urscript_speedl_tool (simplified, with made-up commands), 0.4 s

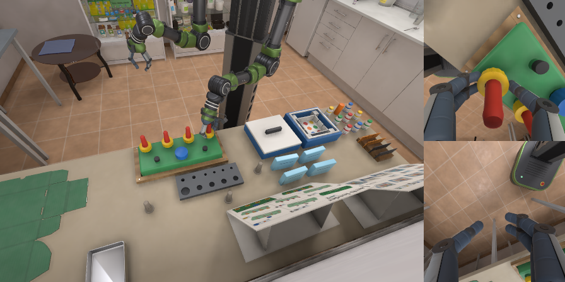R -361 602 1000, 0 100 0, 99 0 -15, 37, tips 0 -28 146, 12 27 147, -12 26 147. L 12 716 634, 0 100 0, -54 -1 -84, 44, tips 0 30 145, 12 -31 146, -12 -31 146. Base. Camera 814, 3 78 63, 100 -4 0

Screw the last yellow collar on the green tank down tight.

right: speedl(in_tool([0.000, 0.000, 0.000, 0.00, 0.00, 0.00]), a=5)
right: rq_move(179)
right: set_thumb([0.000, 0.000, 0.000])
right: set_index([0.000, 0.000, 0.000])
right: set_middle([0.000, 0.000, 0.000])
left: speedl(in_tool([0.000, 0.000, 0.000, 0.02, 0.00, 0.05]), a=5)
left: rq_move(165)
left: set_thumb([0.000, 0.044, 0.011])
left: set_index([0.000, -0.033, 0.008])
left: set_middle([0.000, -0.036, 0.008])
set_base([0.000, 0.000, 0.000])
